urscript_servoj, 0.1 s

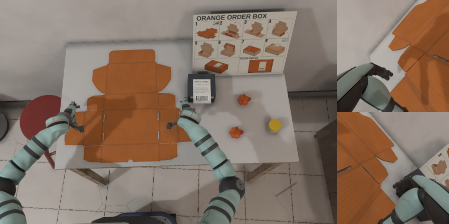R joints 45 40 -30 86 54 -81 59, 611 -242 37, -1 0 -100, 100 0 -1, 81, tips 13 -10 103, 18 89 104, 3 90 105. L joints 53 47 -47 87 58 -74 69, 612 227 39, -1 1 -100, -100 0 1, 81, tips 13 10 103, 18 -89 104, 3 -90 105. Torso joints 227. Base. Camera 150 -192 1326, 34 1 -94, -3 -100 -3
servoj([0.7781, 0.6977, -0.5275, 1.5005, 0.9432, -1.4132, 1.0275]) # right
rq_move(0) # right
set_thumb([0.013, -0.010, 0.103]) # right
set_index([0.018, 0.089, 0.104]) # right
set_middle([0.003, 0.090, 0.105]) # right
servoj([0.9303, 0.8285, -0.8277, 1.5105, 1.0102, -1.2956, 1.1991]) # left
rq_move(0) # left
set_thumb([0.013, 0.010, 0.103]) # left
set_index([0.018, -0.089, 0.104]) # left
set_middle([0.003, -0.090, 0.105]) # left
set_torso([0.227])
set_base([0.000, 0.000, 0.0000])

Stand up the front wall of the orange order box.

servoj([0.7631, 0.6812, -0.5399, 1.4662, 0.9055, -1.3590, 1.0065]) # right
servoj([0.9103, 0.8055, -0.8374, 1.4744, 0.9684, -1.2484, 1.1823]) # left
set_base([0.000, 0.000, -0.0001])
